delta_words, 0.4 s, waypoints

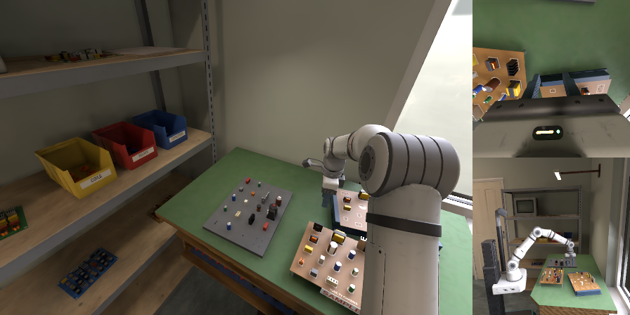R 340 554 572, 5 100 -2, 36 0 93, 46. Base. Camera 659, 0 54 84, 100 0 0

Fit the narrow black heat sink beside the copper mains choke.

R left 143 up 10 near 16 tipnear 2 cw 5 tipright 4 B500500500
